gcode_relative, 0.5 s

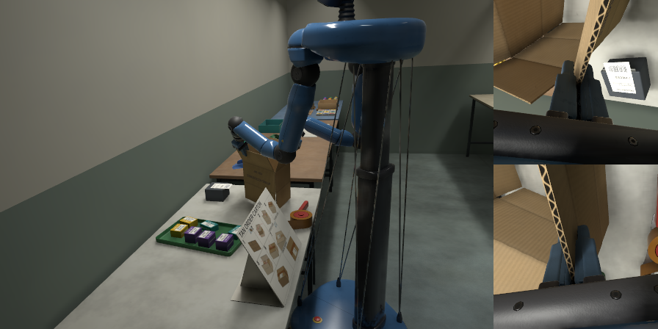R 374 0 277, 33 10 -94, -90 -27 -34, 7. L 560 108 307, 27 -50 -82, 15 86 -48, 7. Base. Camera -817 1428 850, 69 -66 -30, -71 -71 -7

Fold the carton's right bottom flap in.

T1 G91 G1 X-4.4 Y-19.3 Z-3.8 A-0.4 B0.5 C-15.3 S0.0
T2 G91 G1 X22.3 Y26.1 Z-12.9 A-10.6 B2.3 C9.4 S0.0
